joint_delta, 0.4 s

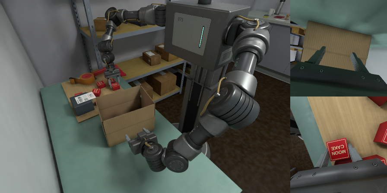R joints 83 68 -125 106 -38 0 -138, 391 -415 33, 5 30 -95, 99 -17 0, 55. L joints 79 24 -143 64 34 50 -101, 554 105 98, -18 -89 -41, 98 -20 1, 80. Torso joints 829. Base. Camera 797 508 695, -47 -63 -62, -79 61 -2

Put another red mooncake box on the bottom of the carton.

R585511540573395506575496 L499500501498500502500500 B500500500
